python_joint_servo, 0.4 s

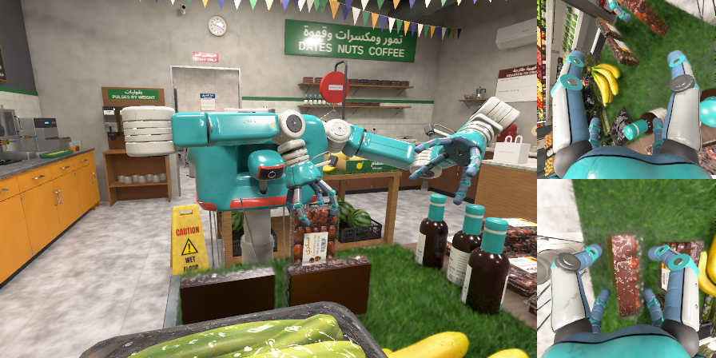R joints 92 25 -71 111 76 -79 153, 363 59 150, 25 26 -93, 69 -72 -2, 83, tips 0 -51 123, 46 0 123, 0 46 123, -46 0 123. L joints 37 65 -5 97 -63 86 -155, 458 306 252, 15 -80 -58, -96 1 -27, 126, tips 0 73 123, 73 0 123, 0 -73 123, -73 0 123. Torso joints 509. Camera 920 -199 369, -94 25 -22, 25 97 0
right.servo_j([1.605, 0.429, -1.245, 1.939, 1.324, -1.386, 2.669])
right.gripper.move(0.083)
right.move_thumb(0.000, -0.051, 0.123)
right.move_index(0.046, 0.000, 0.123)
right.move_middle(0.000, 0.046, 0.123)
right.move_ring(-0.046, 0.000, 0.123)
left.servo_j([0.646, 1.132, -0.090, 1.695, -1.104, 1.503, -2.700])
left.gripper.move(0.126)
left.move_thumb(0.000, 0.073, 0.123)
left.move_index(0.073, 0.000, 0.123)
left.move_middle(0.000, -0.073, 0.123)
left.move_ring(-0.073, 0.000, 0.123)
torso.move(0.509)

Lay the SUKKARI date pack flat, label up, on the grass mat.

right.servo_j([1.604, 0.429, -1.245, 1.940, 1.323, -1.386, 2.670])
right.gripper.move(0.078)
right.move_thumb(0.000, -0.052, 0.123)
right.move_index(0.038, 0.000, 0.123)
right.move_middle(0.000, 0.038, 0.123)
right.move_ring(-0.038, 0.000, 0.123)
